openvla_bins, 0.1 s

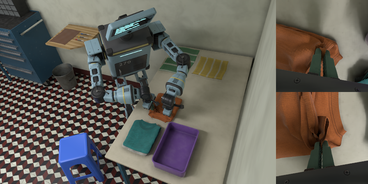R 106 119 1687, 29 55 78, -44 80 -41, 4. L 226 156 1628, 17 51 84, -43 80 -41, 7. Base. Camera 2118, -13 -70 -70

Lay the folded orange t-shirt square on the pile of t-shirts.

127 133 129 129 129 127 14 127 133 129 129 129 127 16 128 128 128
